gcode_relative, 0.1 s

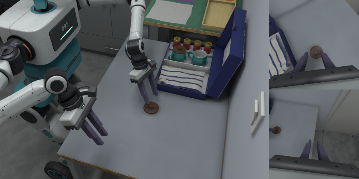R 452 -361 219, 42 1 -91, 0 -100 -1, 26. L 528 0 69, 34 -13 -93, -35 -94 0, 54. Base. Camera 717 -773 945, -23 65 -72, 95 32 -1

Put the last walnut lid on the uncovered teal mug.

T2 G91 G1 X0.4 Y-1.6 Z0.4
